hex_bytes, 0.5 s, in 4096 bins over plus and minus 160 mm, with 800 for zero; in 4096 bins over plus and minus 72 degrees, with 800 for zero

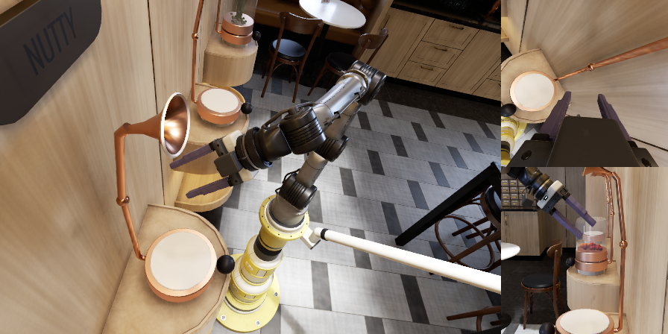R -42 439 326, -72 69 4, -56 -62 55, 52. Camera 1695, 14 75 64, 98 -19 0

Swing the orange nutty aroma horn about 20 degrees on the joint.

9F18E98EC6D7993CBC631
